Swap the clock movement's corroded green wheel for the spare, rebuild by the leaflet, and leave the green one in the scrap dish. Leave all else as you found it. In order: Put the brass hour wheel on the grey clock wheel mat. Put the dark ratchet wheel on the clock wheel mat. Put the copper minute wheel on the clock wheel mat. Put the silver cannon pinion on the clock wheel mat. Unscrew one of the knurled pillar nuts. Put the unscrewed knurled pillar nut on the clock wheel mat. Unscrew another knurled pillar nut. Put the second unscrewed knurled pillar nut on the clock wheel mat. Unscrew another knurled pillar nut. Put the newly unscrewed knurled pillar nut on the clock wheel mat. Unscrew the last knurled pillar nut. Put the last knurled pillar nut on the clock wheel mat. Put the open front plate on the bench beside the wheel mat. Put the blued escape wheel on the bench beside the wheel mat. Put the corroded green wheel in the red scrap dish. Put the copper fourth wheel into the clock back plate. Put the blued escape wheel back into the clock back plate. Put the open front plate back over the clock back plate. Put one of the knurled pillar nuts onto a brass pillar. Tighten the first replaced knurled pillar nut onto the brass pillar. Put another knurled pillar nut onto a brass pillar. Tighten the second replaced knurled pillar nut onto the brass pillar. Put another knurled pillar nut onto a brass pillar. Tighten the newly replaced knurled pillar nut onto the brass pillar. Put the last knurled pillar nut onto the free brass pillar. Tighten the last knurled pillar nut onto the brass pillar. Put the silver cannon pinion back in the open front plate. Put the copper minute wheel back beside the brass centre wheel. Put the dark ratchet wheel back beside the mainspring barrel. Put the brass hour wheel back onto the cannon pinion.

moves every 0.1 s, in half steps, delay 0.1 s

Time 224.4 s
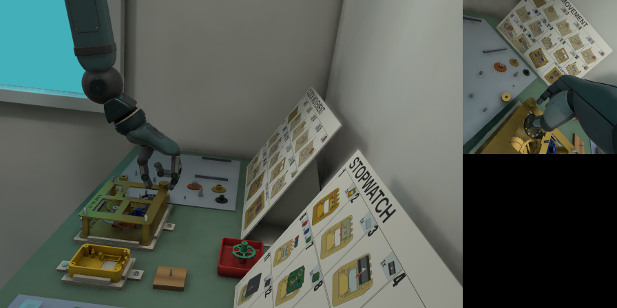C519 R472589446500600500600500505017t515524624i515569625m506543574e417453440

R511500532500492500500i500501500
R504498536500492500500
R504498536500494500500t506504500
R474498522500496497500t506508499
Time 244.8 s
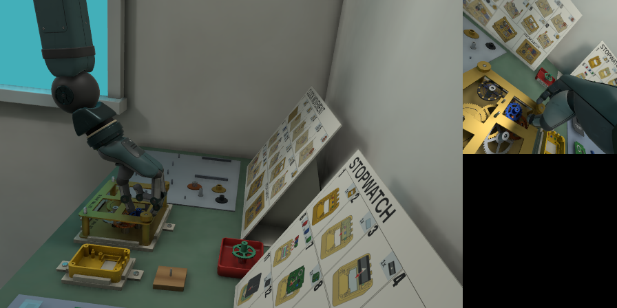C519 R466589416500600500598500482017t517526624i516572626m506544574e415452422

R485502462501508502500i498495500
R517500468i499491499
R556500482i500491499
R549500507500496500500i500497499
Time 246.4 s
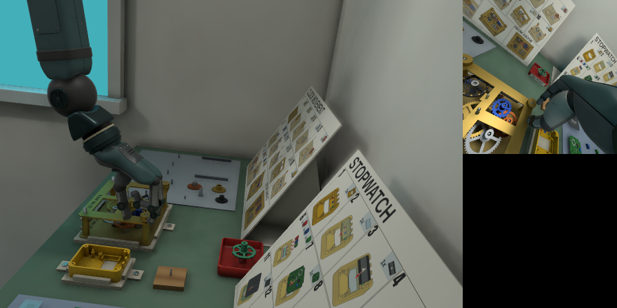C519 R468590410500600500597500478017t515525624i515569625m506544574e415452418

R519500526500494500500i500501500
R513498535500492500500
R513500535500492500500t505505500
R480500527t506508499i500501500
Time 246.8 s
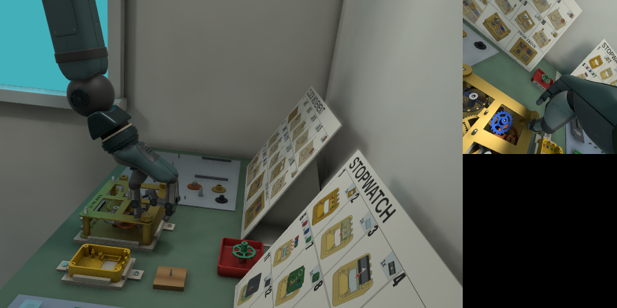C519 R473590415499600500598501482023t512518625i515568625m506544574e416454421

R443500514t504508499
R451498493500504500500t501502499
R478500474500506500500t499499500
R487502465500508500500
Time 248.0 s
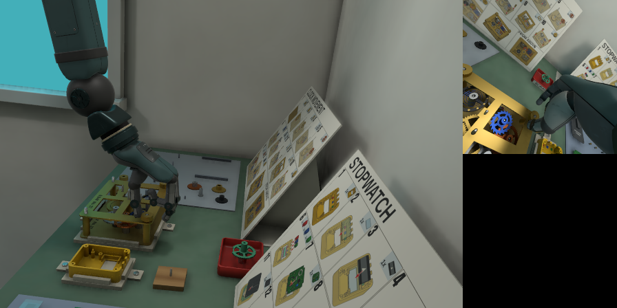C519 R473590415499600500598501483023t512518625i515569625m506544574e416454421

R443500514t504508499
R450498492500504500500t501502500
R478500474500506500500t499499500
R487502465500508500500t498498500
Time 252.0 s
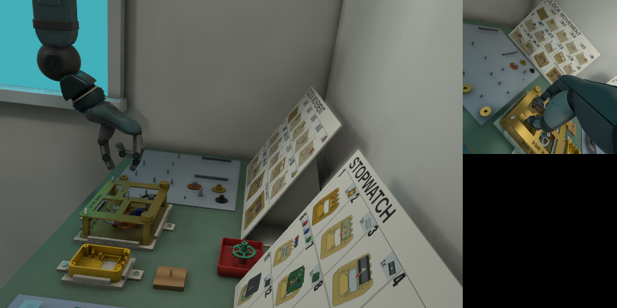C519 R448581449500600500599500510017t515524624i515569625m506544574e410441440

R465542567500482500500
R481562538502490499500
R494558519
R497540507
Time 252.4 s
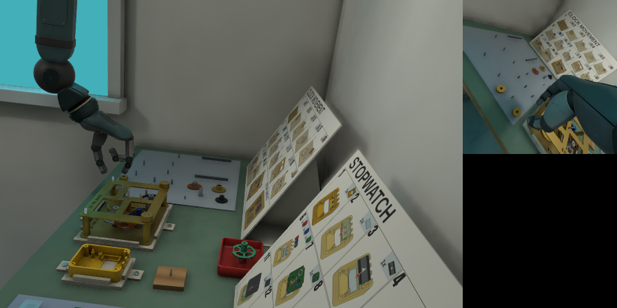C519 R442591461500600500598500521017t515524624i515569625m506544574e413448450

R498518504
hold
R500500500
hold
hold
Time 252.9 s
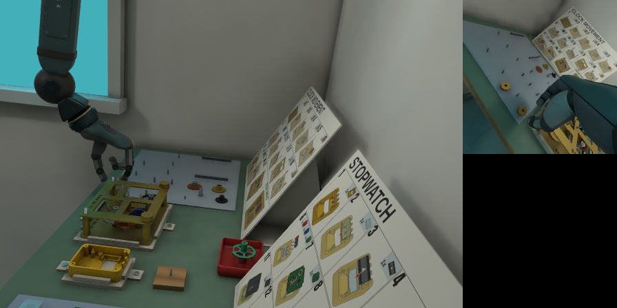C519 R442595461500600500598500521017t515524624i515569625m506544574e416454452

hold
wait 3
R499508508498498501500
R496516518498494501500
R496524518500494500500
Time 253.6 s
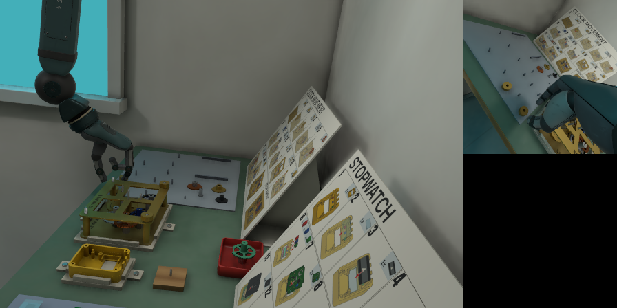C519 R442595462500600500598500522017t515524624i515569625m506544574e416454452

R495530514
R497530510
R498526504
R498514501
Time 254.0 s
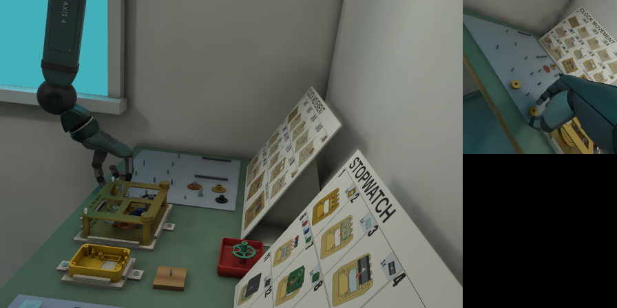C519 R441602465500600500597500525017t515524624i515569625m506544574e418460455

hold
R500500500
Rt500504500i500495500
hold
Ri500495500
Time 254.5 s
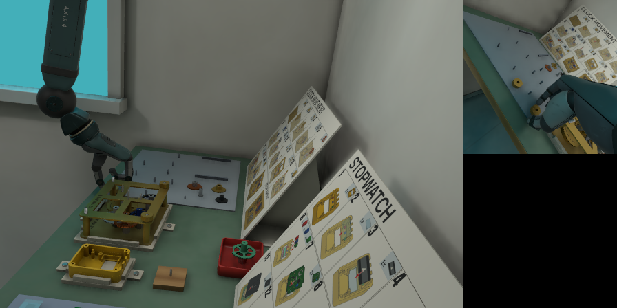C519 R441603465500600500597500525016t515525624i515568625m506544574e418462455

Rt500503500i501495500
Rt500503500i501495500
Rt500503500i500497500
Rt500501500i500497499
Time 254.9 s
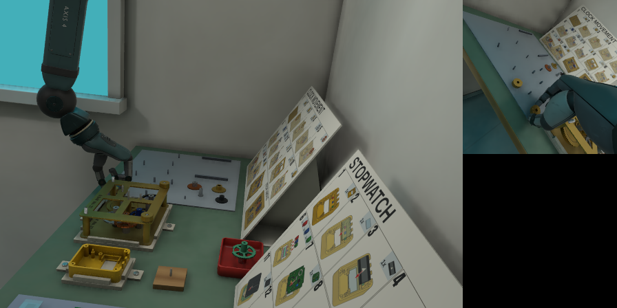C519 R441603465500600500597500525010t515529624i516562626m506544574e418462455

Rt500505499i500494498m500500498
Rt500507498i501492497m500500497
Ri501493498m500500497
Rt500508498i501492498m500500497
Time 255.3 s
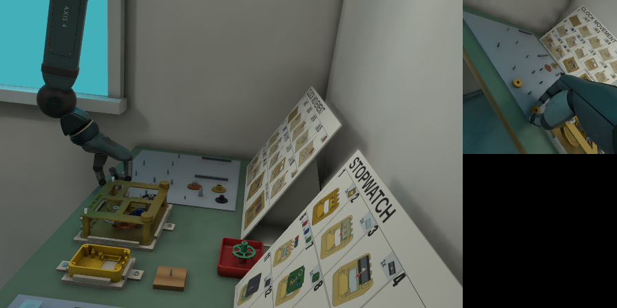C519 R441603465500600500597500525009t515529624i515561625m506544572e418462455

Rt501508498m500500497
Rm500500497
hold
R500492500m500500497
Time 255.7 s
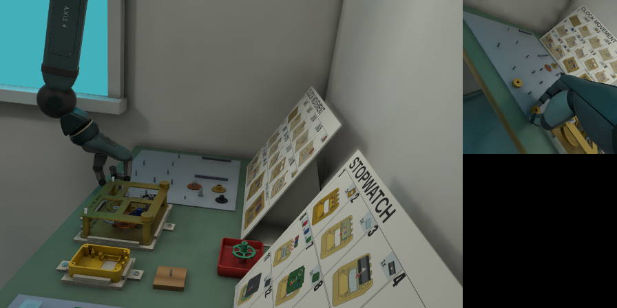C519 R441603465500600500597500525008t515529624i515561625m507544569e418462455

R500480500
R500480500
R500490500m500500497
hold
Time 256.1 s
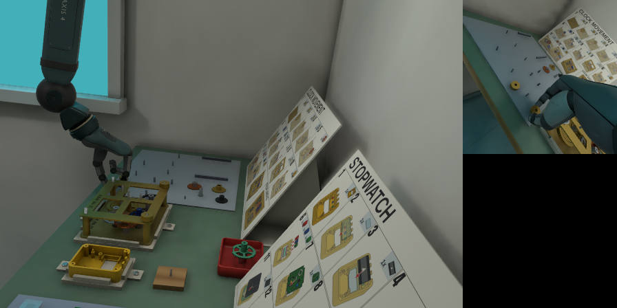C519 R441600465500600500597500525008t515529624i515561625m507544566e417459455

hold
Rm500501498
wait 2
R500494500
R500484500
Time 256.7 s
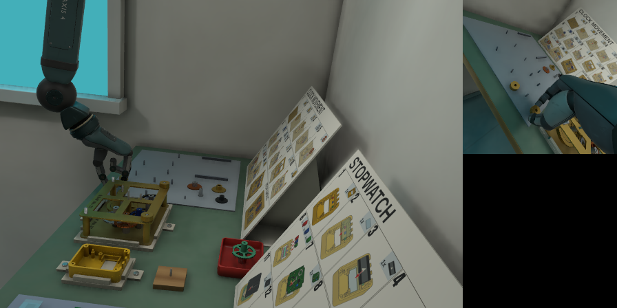C519 R441600465500600500597500525009t515529624i515561625m507545563e417459455

R500462500
R499442496
R499430478500504500500
R498430457500510500500
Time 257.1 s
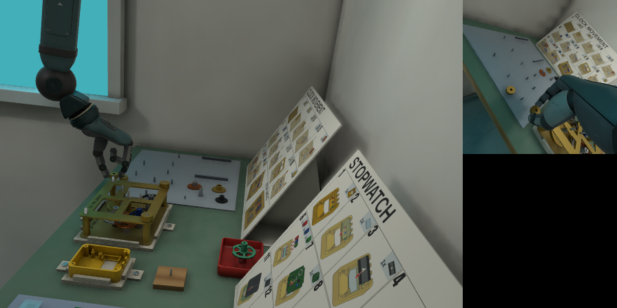C519 R441592465500600500597500525009t515529624i515561625m507545563e414451454

R500452428500520500500
R501476406501526502500
R501492396498528501500
R502498393498528501500
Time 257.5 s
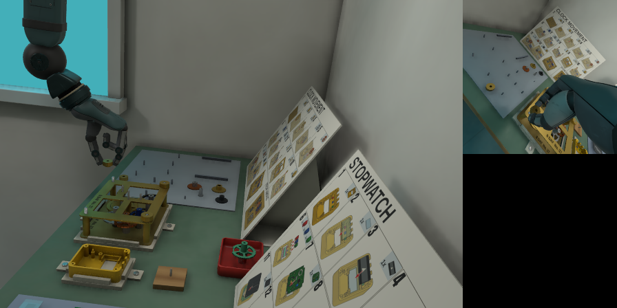C519 R441581451500600501599500511009t515529624i515561625m507545563e409440443

R500500391500530500500
R499502390500530500500
R500504397500528500500
R499508410497522500500
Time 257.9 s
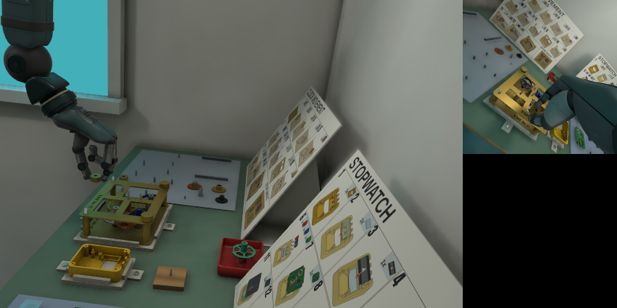C519 R441581429500600501599500489009t515529624i515561625m507545563e409440428

R500518441497514500500
R499524471
R499516488500502500500
hold
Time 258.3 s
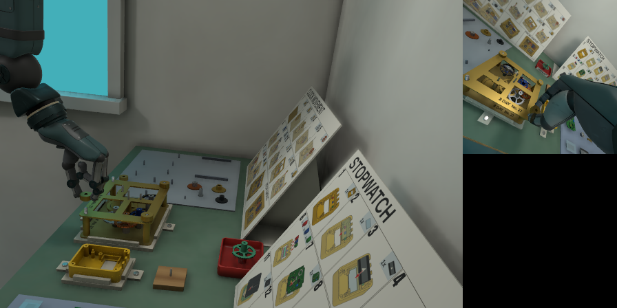C519 R441584416500600500597500478009t515529624i515561625m507545563e410444419

R499500498500500500500
hold
hold
hold
hold
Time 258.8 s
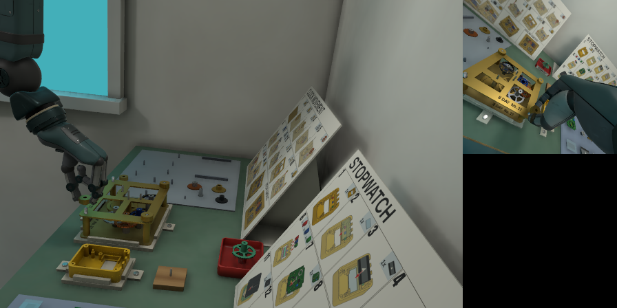C519 R441585415500600500597500477009t515529624i515561625m507545563e411444419

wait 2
R502502499
R502506499
R502510499
R500510500
R500508500
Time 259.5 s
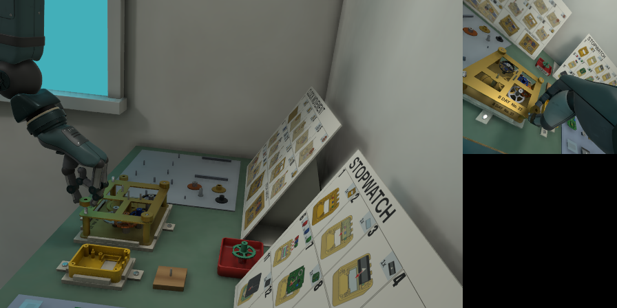C519 R442586415500600500597500477009t515529624i515561625m507545563e411445418

R500508500
R500510500
R500510500
R500506500t500504499i500496499
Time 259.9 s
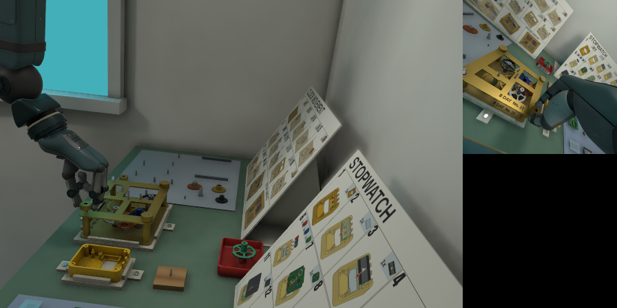C519 R441588415500600500597500477009t515529624i515561625m507545563e412448418

Rt500499500i500499500
Rt500498500i500502500
Rt500496500i500504500
Rt500495500i500508500m500500502
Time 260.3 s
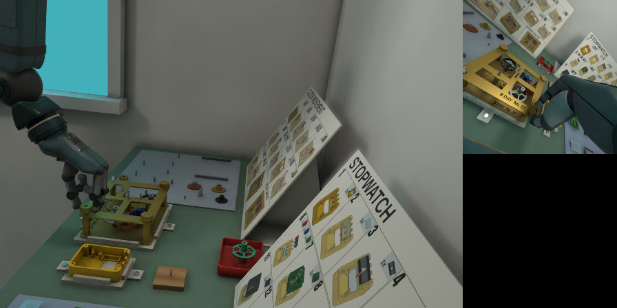C519 R442589415500600500597500477012t515527624i515562626m507545563e413448418

Rm500498506
Rt500499500i500504500m500499504
Rm500499508
hold
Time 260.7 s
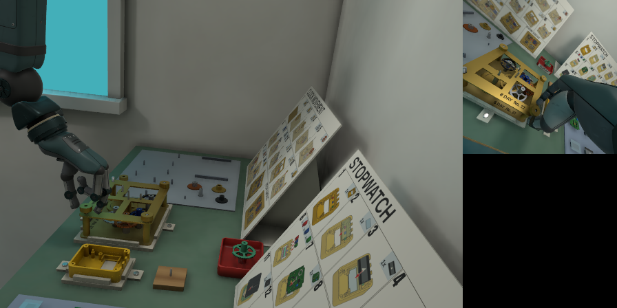C519 R441589415500600500597500477018t515523624i515569626m507544567e413448418

Rm500500502
Rm499500502
Rm499500502
hold
R491502501
R477502502
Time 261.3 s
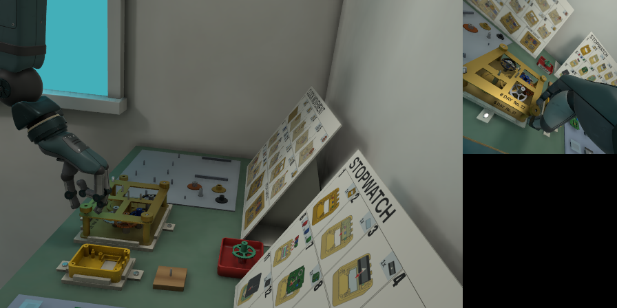C519 R441589415500600500597500477017t515524624i515570626m506543573e413448418

R469502495500504500500
R470502482500508500500
R497502475i500495499
R542500477
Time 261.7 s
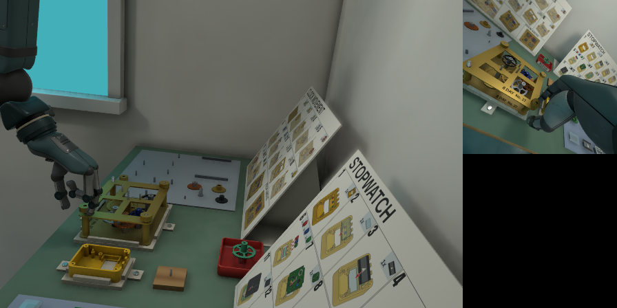C519 R437590415500600500597500475020t515524624i515574626m506544574e413449416

R557500493500498500500
R532500517500494500500i499500500
R515498531500492500500
R519498536500490500500t505504500
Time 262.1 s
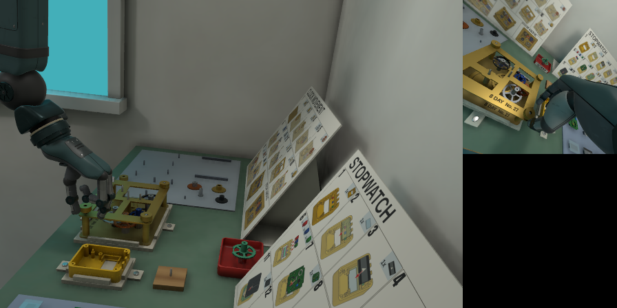C519 R444590413500600500597500476020t511521624i515569625m506544574e413449417

R502500530499492498500t506507500
R460500524t506511499
R443500507502502499500t503509499
R466498483500508500500t500501500
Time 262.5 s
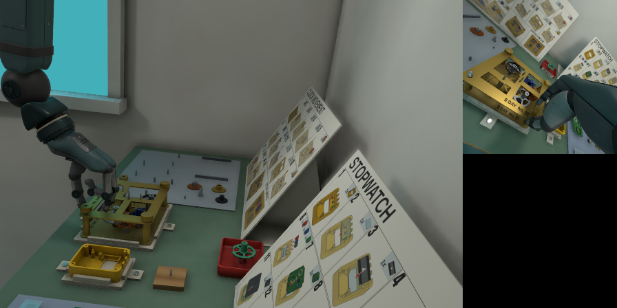C519 R442590419500600500598500481018t516524624i515569625m506544574e414449421

R485500469500510500500i500499500
R480502465501512502500i500495499
R497500468t499498500i500493499
R541500475t499499500i501492499
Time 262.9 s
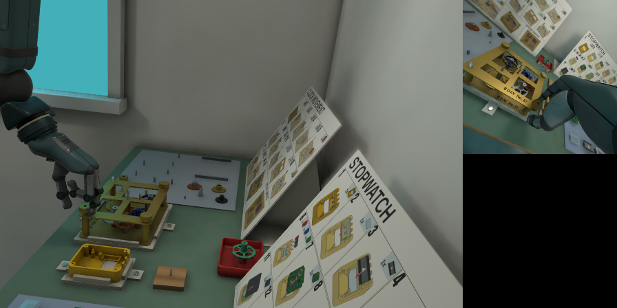C519 R437590414500600500597500475019t516525624i515575626m506544574e413449416

R559500492500498500500
R533500515500494500500i500499500
R514498529499490498500i499501500
R517500534499490498500t504505500
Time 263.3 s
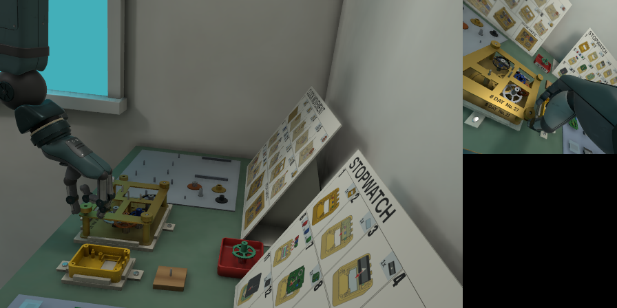C519 R444590413499600500597501476020t511520625i516568625m506544574e413449417

R502500530500492500500t507507499i500501500
R460500524t506511499
R443500507502502499500t503508499
R467498485502508499500t500501500
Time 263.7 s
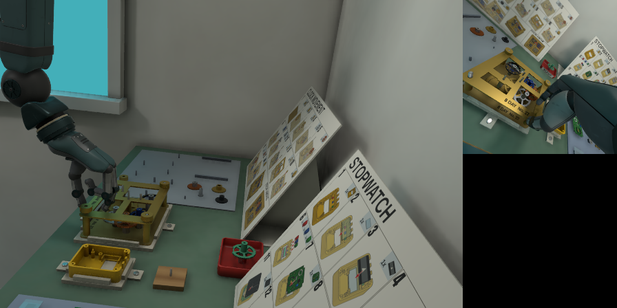C519 R442590419499600500598501481017t516524624i515569625m506544574e414449421

R485500469500510500500t499498500
R481502464500510500500t498497500
R497502468501508502500i499493499
R540500474i499492499
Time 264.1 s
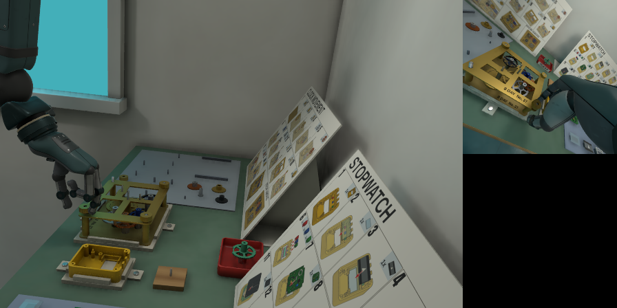C519 R437590414501600500597499475019t516525624i515575626m506544574e413449416

R557498491500498500500
R533500515500492500500i500499500
R515500531500490500500t501502500i500501500
R517500534499490498500
